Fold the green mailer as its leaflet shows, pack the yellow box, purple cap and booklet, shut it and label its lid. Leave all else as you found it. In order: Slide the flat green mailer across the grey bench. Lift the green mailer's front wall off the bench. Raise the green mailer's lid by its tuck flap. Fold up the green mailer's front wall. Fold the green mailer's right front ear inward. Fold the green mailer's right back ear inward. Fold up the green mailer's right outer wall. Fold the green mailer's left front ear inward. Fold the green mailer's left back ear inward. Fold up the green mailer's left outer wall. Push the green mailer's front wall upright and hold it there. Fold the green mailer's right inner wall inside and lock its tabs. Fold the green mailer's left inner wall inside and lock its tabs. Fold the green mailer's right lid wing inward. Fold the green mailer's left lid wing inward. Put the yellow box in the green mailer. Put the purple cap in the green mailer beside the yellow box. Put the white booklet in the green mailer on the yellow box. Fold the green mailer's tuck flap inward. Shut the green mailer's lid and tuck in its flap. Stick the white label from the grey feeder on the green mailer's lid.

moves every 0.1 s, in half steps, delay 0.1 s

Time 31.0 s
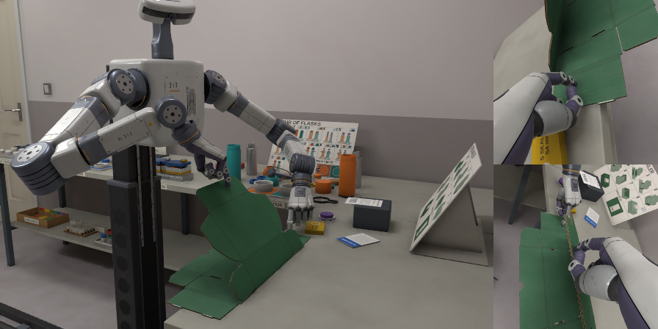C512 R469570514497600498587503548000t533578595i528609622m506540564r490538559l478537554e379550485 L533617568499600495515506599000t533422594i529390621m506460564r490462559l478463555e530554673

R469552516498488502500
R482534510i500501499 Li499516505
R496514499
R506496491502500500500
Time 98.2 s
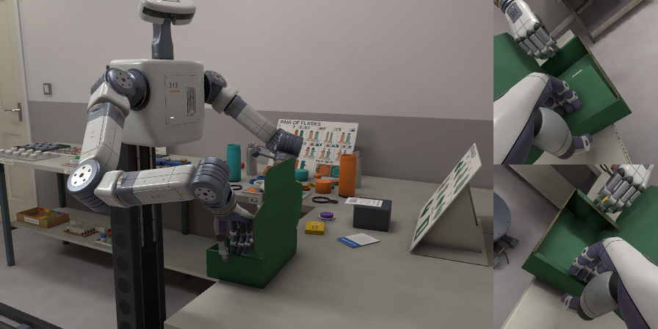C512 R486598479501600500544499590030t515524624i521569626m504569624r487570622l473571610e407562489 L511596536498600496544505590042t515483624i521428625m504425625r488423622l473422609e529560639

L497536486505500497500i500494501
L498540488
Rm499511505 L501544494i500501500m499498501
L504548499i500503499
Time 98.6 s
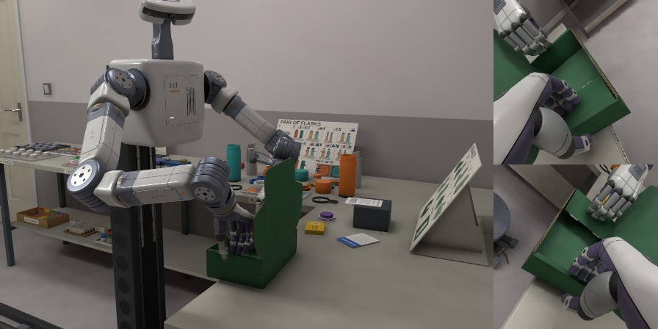C512 R486598479502600500544499590030t515524624i521569626m504569625r487570622l473571610e407562489 L510601534500600500545500589046t515483624i521421626m504422625r488423622l473422609e527561635

L505548505m499500500
Rm499511504 L505544507m500502500
L508536509i500502500
L507526507m501502500
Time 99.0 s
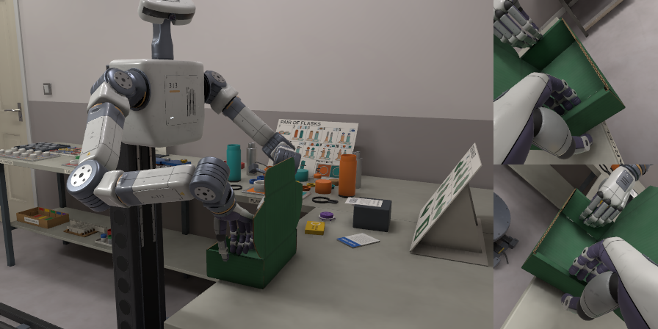C512 R486598479502600500544499590030t515524624i521569626m504569625r487570622l473571610e407562489 L510609534500600500545500589046t515483624i521422625m503421626r488423622l473422609e525564636

L507518505i500503500
Lm501502499
Rm499511504 Li500503500m500503499
L504506501i500504500
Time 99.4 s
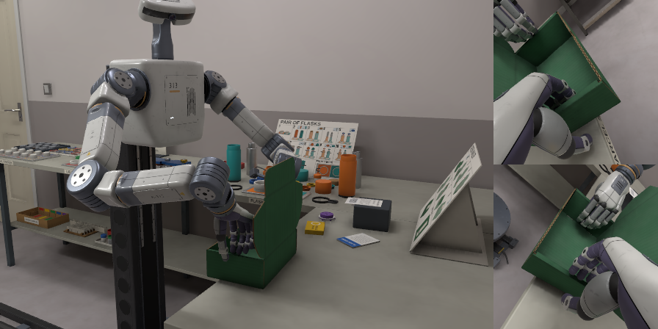C512 R486598479502600500544499590030t515524624i521569626m504569625r487570622l473571610e407562489 L511612535500600500545500590046t515483624i521422625m504422625r488423622l473422609e524565637

Rm499511504
Lt500495500i500501500m500501500r500505500l500505500
Li500500501m500501500
Li500499500m501500500r500502500l500505500
Lt500496500m501500500r500499500l500505500
Lt500497500i500501499m500501500l500505500
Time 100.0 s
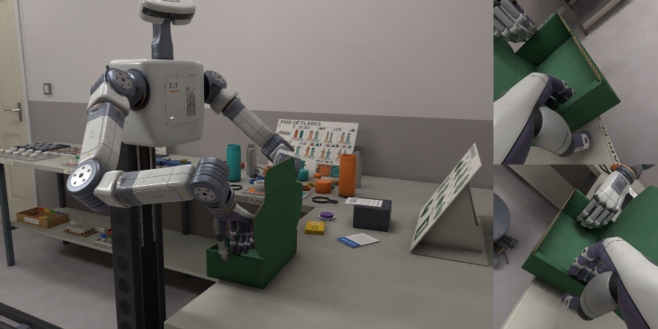C512 R486598479502600501544499590030t515524624i521569626m504570625r487570622l473571610e407562489 L511612535500600500545500589042t515478624i521421626m504422625r487424622l473426609e524565637

Lt500497500i500501500m499500500l500505500
Lt500497500i500501500l500499500
Lt500497500l500499500
Lt500497500
Lt499497500
Lt499497500i500501500
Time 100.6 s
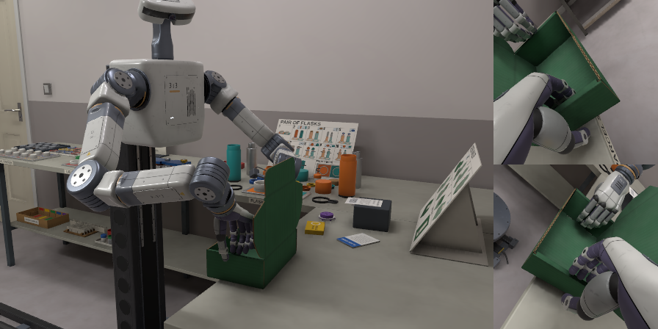C512 R486598479502600500544499590030t515524624i521569626m504570625r487570622l473571610e407562489 L511613535500600500545500589038t516473624i521421625m504421625r487423622l472428609e524565637

Lt500497500
Lt500497500
Rm499511503 Lt500497500
hold
Lt500498500
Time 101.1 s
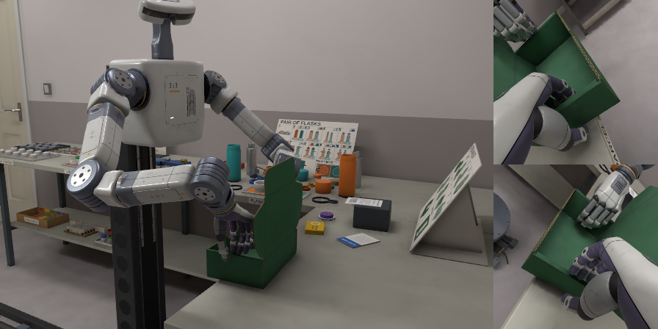C512 R486598479502600500544499590030t515524624i521569626m504570625r487570622l473571610e407562489 L511613535500600500545500589033t515469624i521421625m504421625r487423622l472428609e524565637

Lt500497500
Rm499509504
Lt500497500
Rm499508504 Lt500497500
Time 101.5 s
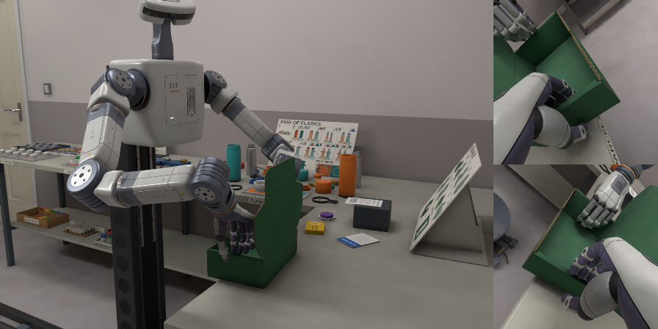C512 R487598479502600500544499590031t515524624i521569626m504571625r487570622l473571610e407562489 L511613536500600500544500590030t515466624i521421625m504421625r487423622l472428609e524565637

hold
Lt500497500
Rm499508504 Lt500497500
Rm499507504
Lt500495498i500504500m501502500r500502500l500497500
Lt502479490i500513498m501507498r500504499
Rm500507504 Lt505466481i499521496m501512497r500506499l500497500
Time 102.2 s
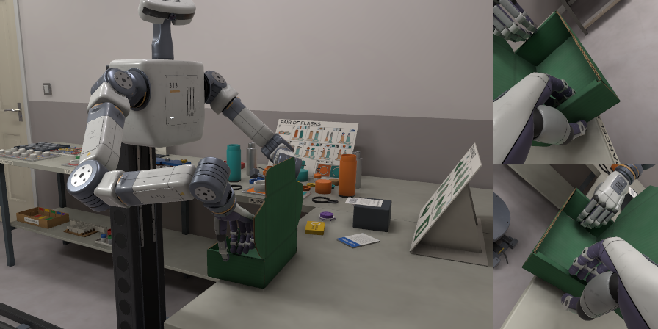C512 R487598480502600501544499590030t515524624i521569626m504570625r487570622l473571610e407562489 L511613536500600500544500590026t515462624i521421625m504421625r487423622l473427609e524565637

Lt505463478i499523495m500512497r500507499l500499500
Lt505465479i499522495m500511497l500502500
Lm500510498r501506499
L501500496t505467480i500519495m500509498r501506499
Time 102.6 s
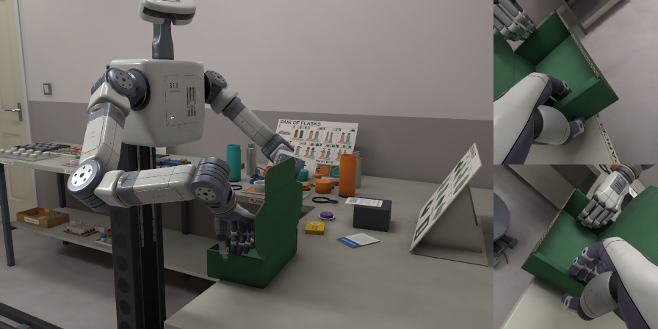C512 R487598480502600500544499590029t515524624i521569626m504569625r487570622l473571610e407562489 L511613536500600500544500590013t515456622i521428625m504428624r487428621l473426609e524565637

Lt505468481r500505499l500502500
L498498492t505471483i500515496m500505499l500502500
Rm499511505 L499498494m500505499r500503500l500502500
L499496494i499516495m500506498l500502500
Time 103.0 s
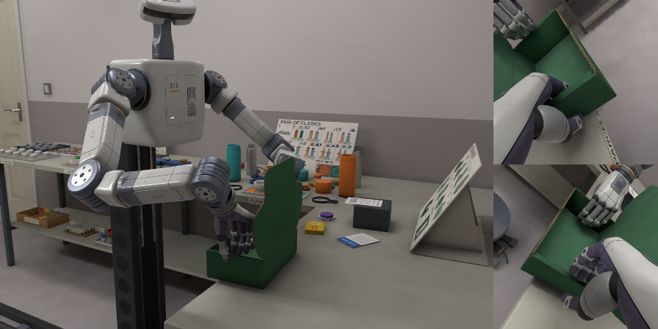C512 R487598479502600500544499590029t515524624i521569626m504567625r487570622l473571610e407562489 L512613537500600500544500590004t516451620i521432624m504432623r488432621l473428609e524565638

Rm499512505 Lt504472483m500507498r500504499l500502500
L499498496i499517495r500505499l500502500
Rm499513504 Ll500502500
Lm501508497
Rm499514504 L501498496
hold
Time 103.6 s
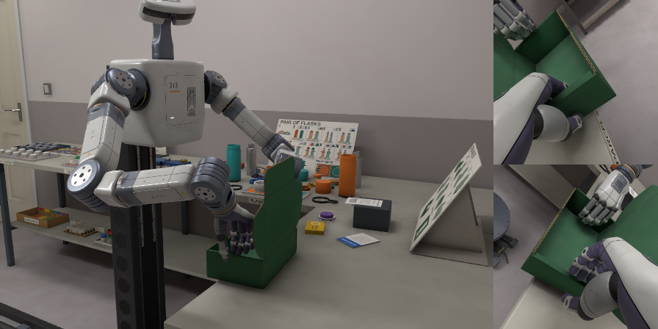C512 R487598479502600500544499590029t515524624i521569626m504568625r487570622l473571610e407562489 L512613537500600500544500590004t515450621i521432624m504432624r488432621l473431609e525565638

L502500498
Rm499514504 Lt504473483i499518494r501505499
Rm499515504
hold
Lt504473484m500509497r500506498
hold
Rm500515505 L502502498
L501504496504500499500
L501510496507498496500
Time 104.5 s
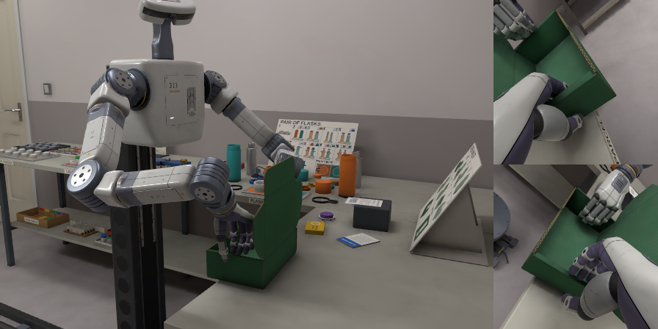C512 R487598479502600500544499590029t515524624i521569626m504569625r487570622l473571610e407562489 L512613537500600500545500589004t515450621i521432624m504432624r488432621l473431609e525565638

L501512494509498494500
Rm499515505 L499516494511500494500
L499520494513500493500
L501522496
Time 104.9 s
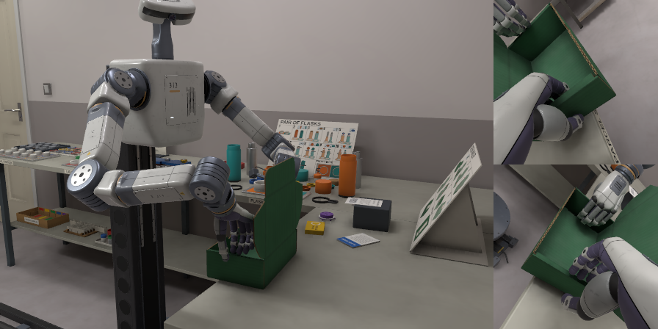C512 R487598479502600500545499589030t515524624i521569626m504569625r487570622l473571610e407562489 L512614537504600506545493589004t515451622i521433624m504433623r488433621l473431609e525564635

L501524496508498498500t505467479m500506499r500503500
hold
hold
L502524498504500499500
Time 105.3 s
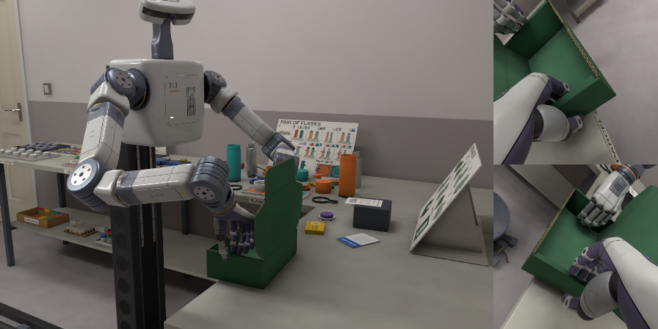C512 R486598479502600500545499589030t515524624i521569626m504569625r487570622l473571610e407562489 L512614537505599509544489589004t515452622i521434624m504433623r488433621l473431609e525563633

Lm500506498r500504499
R500518500
R500516500m500515504
R502510500m500507502
R501490496m501490497
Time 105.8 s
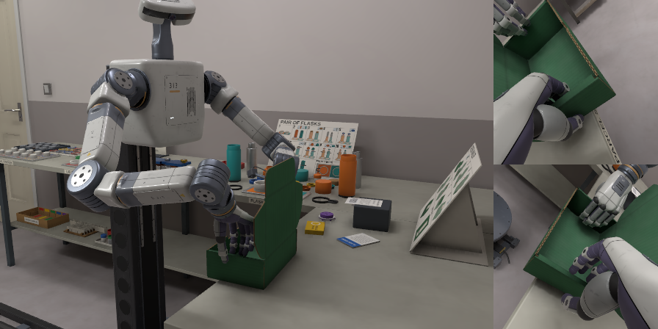C512 R486599480501600500544500590037t515524624i521570626m503583630r487570622l473571610e407562490 L512614536505599509544490589004t516452622i521433624m504433623r487434621l473431609e525563633

R496468491m500487496
R489450486500502502500
R480450480505514505500m500495498 L502522500
R469462476508526509500 L502518502502500502500
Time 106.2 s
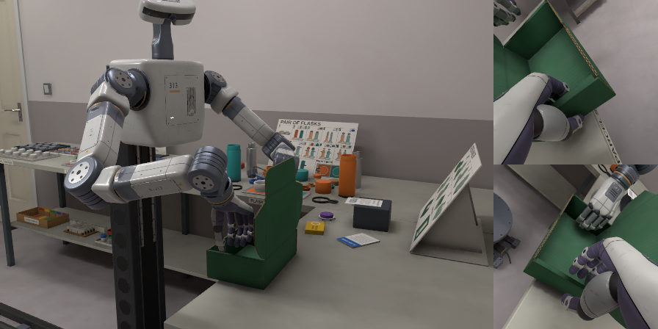C512 R484591478500600500546500589031t515524624i521569626m504571626r487570622l473571610e406560488 L512614536506599509544489589004t516452622i521433624m504433623r487434621l473431609e525563633

R466476474510534510500 L502512502498498502500
R467488478510536510500 L504506501495500503500
R470492482510536510500 L520502500495504503500
R470492482510536510500 L540500496496506503500
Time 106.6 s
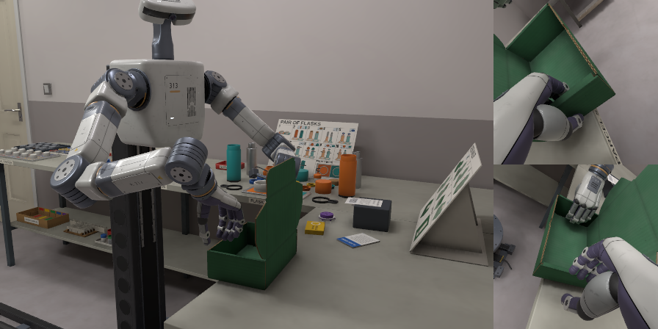C512 R477586474493599508566499575030t515524624i521569626m504569625r487570622l473571610e399558486 L512614536503600506545493589004t516450622i521432624m504432624r487433621l473431609e525564635

R471492485508532511500 L556500493498508502500t505469480i500519494m500508497r501506499
R475494487508528509500 L559500490500512500500
R484496491505520507500 L561500490500514500500
R489498494503512505500 L561500490500512500500
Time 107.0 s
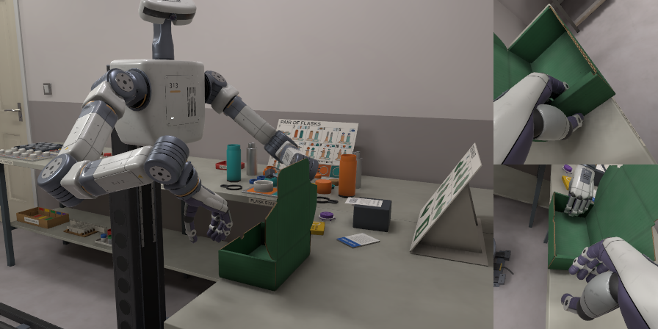C512 R471584471489598516581499558030t515524624i521569626m504569625r487570622l473571610e392557486 L523613534503600504552495585004t516450622i521432624m504432624r488433622l473431609e526561633

L556502493500510500500
L550500494500510498500
L536500495
L522500496500504500500t504470480r500505499
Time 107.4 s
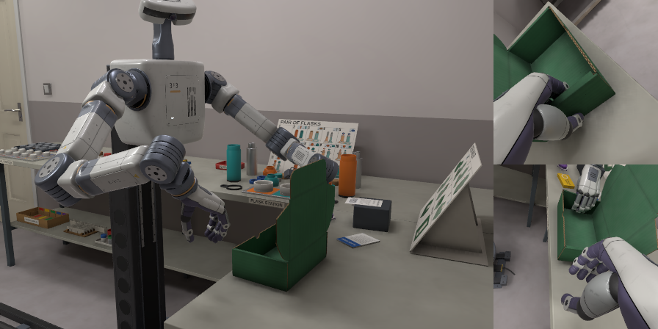C512 R470584471488598517583500556030t515524624i521569626m504569625r487570622l473571610e390557486 L534613533503600504559495581004t516450622i521432624m504432624r488433622l473431609e528558627

hold
hold
L500500500r500504499
hold
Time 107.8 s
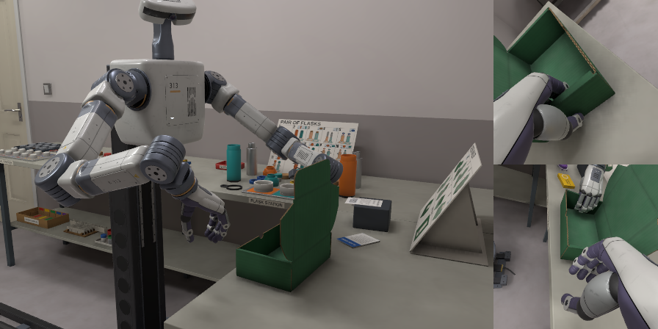C512 R470584471488598517583500556030t515524624i521569626m504569625r487570622l473571610e391557486 L536613533503600504560496580004t516450622i521432624m504432624r487433622l473431609e528557625

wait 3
R498500500 L498500502
L499498504
R498500500
hold
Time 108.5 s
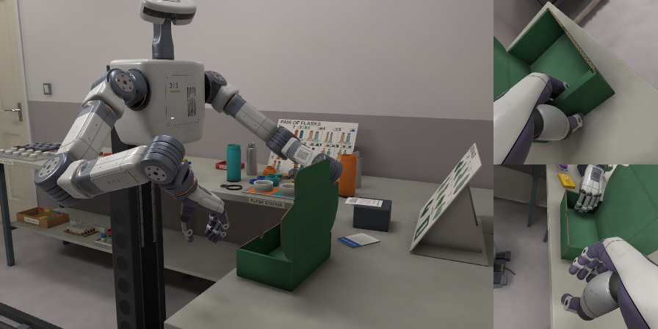C512 R470584471488598517583500556030t515524624i521569626m504569625r487570622l473571610e390557486 L536613533503600504560495580004t516450622i521432624m504432624r487433622l473431609e528557626

L500502500
Lt502480489i499513496m501505498r500502499
Lt500495498i500503500m500501500r500501500
Lt500502500i500498500m500498500r500498500l500498500
Lt500503500i500497500m500496500r500496500l500496500
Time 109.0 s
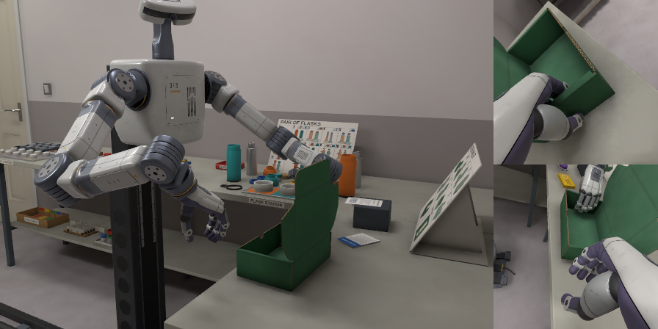C512 R470584471488598517583500556030t515524624i521569626m504569625r487570622l473571610e390557486 L536613533503600504560495580005t516451622i521431625m504432624r487433622l473431609e528557626

Lt500509500i500493500m500493500r500493500l500493500
Lt499522501i500492500m500493500l500497500
Lt499522502i500494501m500497501r500499500l500501500
Lt499515502i500501501m500502501r500504500
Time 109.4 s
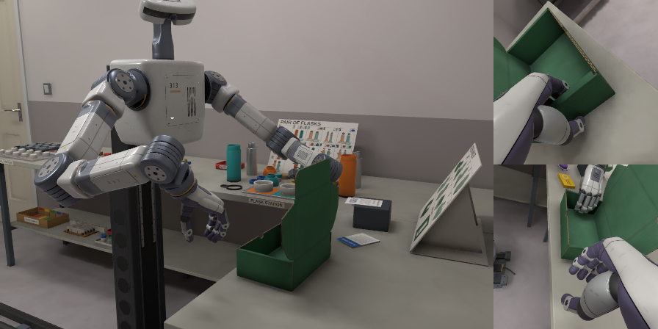C512 R470584471488598517583500556030t515524624i521569626m504569625r487570622l473571610e390557486 L536613533503600504560495580020t516460622i521425625m504425624r487427622l473426609e528557626

Li500506500m500506501r500504500
Li500509500m500506501
Lt500501500m500504500
L498500500500496500500
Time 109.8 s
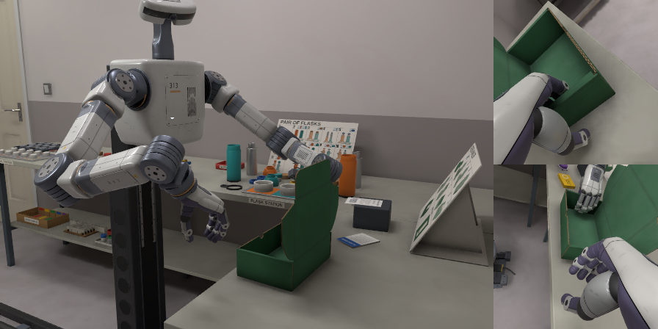C512 R470584471488598517583500556030t515524624i521569626m504569625r487570622l473571610e390557486 L536613533503600504560495580032t515475624i521428625m504429625r487430622l473428609e528557626

L498498500498492500500
L498492500496490503500
L497480496495490503500
L496462493495494503500
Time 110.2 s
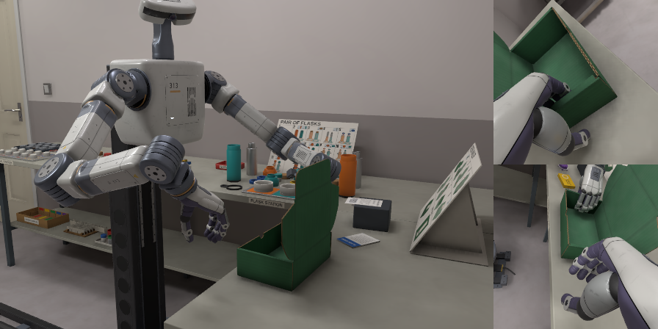C512 R470584471488598517583500556030t515524624i521569626m504569625r487570622l473571610e390557486 L536613533502600503556497583030t515476624i521431625m504431625r487430622l473428609e528557627

L500444492496498503500
L507426493
L512428498
L518460511
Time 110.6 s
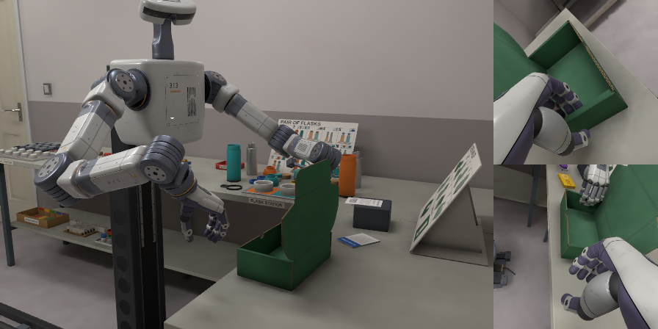C512 R470584471488598517583500556030t515524624i521569626m504569625r487570622l473571610e390557486 L536602531500600500554500584030t515476624i521431625m504431625r487430622l473428609e530555628

L520496518
L515518513
L505522503
L500522500
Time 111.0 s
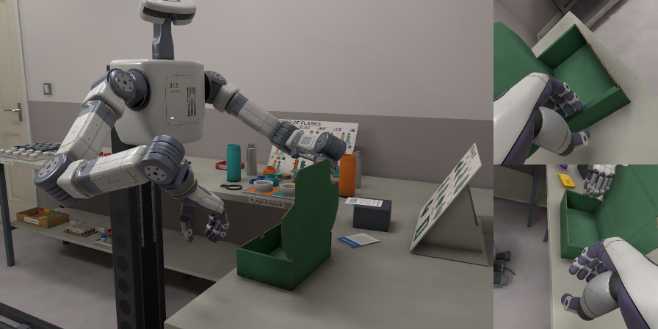C512 R470584471488598517583500556030t515524624i521569626m504569625r487570622l473571610e390557486 L539598534500600500554500584030t515476624i521431625m504431625r487430622l473428609e532553630

L502526502i500499500
L503526504m500498502
L503526504i500497501m500497503
L503526504m500496503
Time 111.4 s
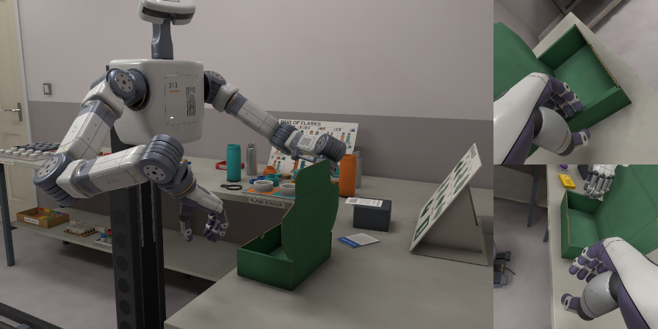C512 R469584471488598517583500556030t515524624i521569626m504569625r487570622l473571610e390557486 L539598533500600498554502584028t515476624i521433625m504433623r487430622l473428609e531554630

Li500496501m500495503
Li500495501
Lm500494504
Li500495501m500494504
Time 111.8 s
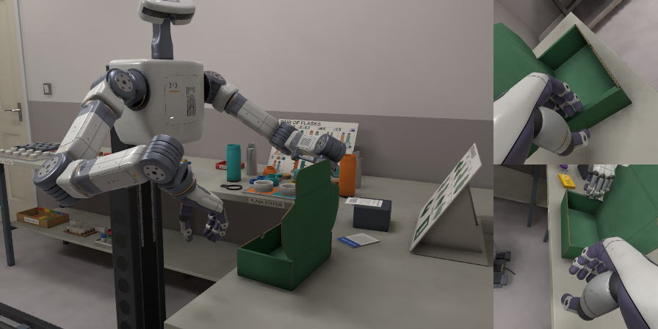C512 R469584471488598517583500556030t515524624i521569626m504569625r487570622l473571610e390557486 L539598533500600498554502584028t515476624i521433625m504433623r487430622l473428609e531554630

Rt500495500i500505500m500505500r500505500l500505500 Lt500505500i500490501m499488504r500495500l500495500
R506502499502504500500 L503522504i500495500m499485504
R510502498504508501500 L503520504i500498500m499484505
R517500495510514500500 L500512502m499484505
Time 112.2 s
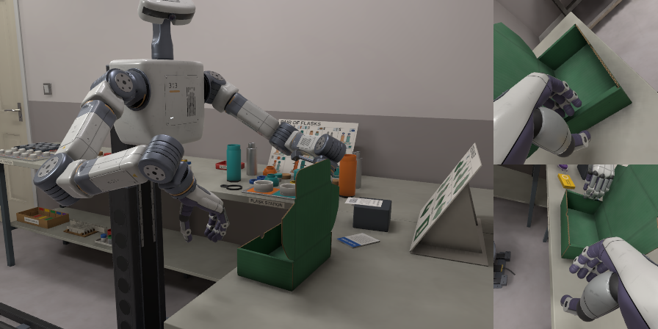C512 R470584471489598517583500555037t515521624i521573626m504573625r487573622l473575610e390557487 L539598533500600498554502584036t515479624i521424626m504432623r487427622l473425609e531554630

R525500491515520501500 L498502498m499483505
R529500490516526501500 L491488496504494499500m499483505
R529500490518530500500 L482474491502486500500m500493501e508490509
R529498492518534500500 L473462487500474500500m500507498
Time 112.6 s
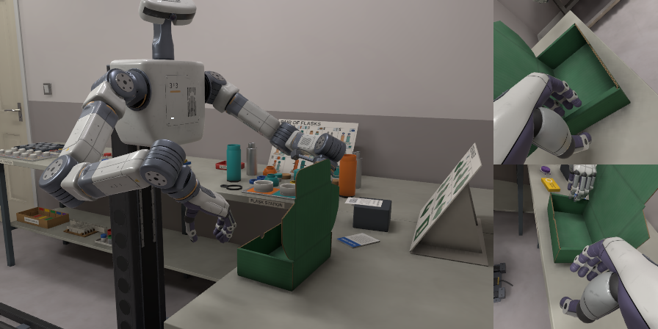C512 R474584470491596528590496543040t515520624i521574626m504574625r487575622l473576610e393559487 L538598533500600500552500585045t515481624i521425626m503416628r487425622l473424609e532554630

R529496494519534502500 L464466481502466500500m501510497
R529498492519532502500 L458486465502462500500m500508498
R529500490518532500500 L457502449504462499500
R527504491518532500500 L456514442504462501500
